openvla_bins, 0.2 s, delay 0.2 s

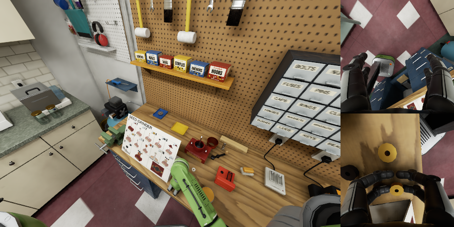R 47 447 708, 0 75 66, -70 48 -54, 2, tips 18 -13 128, 18 6 126, -18 18 130, -18 -21 130. L -672 388 393, 0 75 66, -19 -65 73, 126, tips 18 74 147, 18 -74 147, -18 -74 147, -18 74 147. Base. Head -2 42. Camera 803, 0 -75 -66

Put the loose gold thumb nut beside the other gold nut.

128 128 128 128 128 128 44 128 120 129 128 139 130 128 138 131 128 120 131 128 128 128 128 128 128 255 128 128 128 128 128 128 128 128 128 128 128 128 128 128 128 128 128
